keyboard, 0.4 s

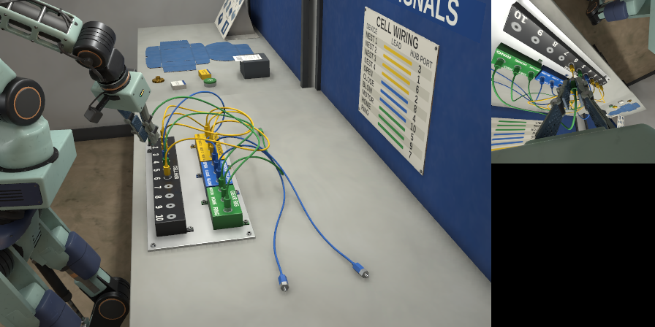R -237 499 1149, 18 85 49, -93 -2 37, 15. Base. Camera 687, -1 45 89, 100 3 0

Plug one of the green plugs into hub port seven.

> d11 f71 w1 q1 l1 x15
